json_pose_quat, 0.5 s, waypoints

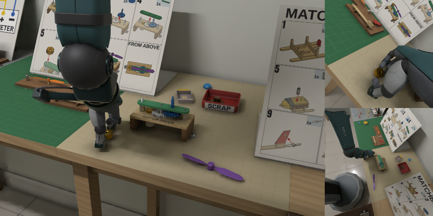R 481 96 -1, 0 0 -100, 98 19 1, 20, tips 17 22 106, 17 71 108, 7 44 74. Base. Camera -12 -189 364, 84 28 -46, 33 -94 2
{"arm": {"position": [0.481, 0.096, -0.001], "rotation": [0.001, 0.638, 0.770, 0.002], "gripper": 0.020, "thumb": [0.017, 0.022, 0.106], "index": [0.017, 0.071, 0.108], "middle": [0.007, 0.044, 0.074]}, "base": [0.000, 0.000, 0.000]}

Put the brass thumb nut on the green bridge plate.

{"arm": {"position": [0.481, 0.096, 0.000], "rotation": [0.002, 0.639, 0.770, 0.002], "gripper": 0.011, "thumb": [0.017, 0.027, 0.106], "index": [0.018, 0.062, 0.108], "middle": [0.007, 0.044, 0.073]}}
